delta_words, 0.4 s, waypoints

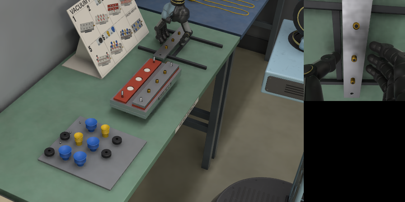R 150 1117 1863, -3 100 1, -90 -3 44, 59, tips 0 -42 176, 30 40 178, 0 40 178, -30 40 178. Base. Camera 1144, 3 62 78, 100 -5 0

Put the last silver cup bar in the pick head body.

R down 5 tipaway 0 close 5t500504500i500496500m500496500r500497500 B499500500
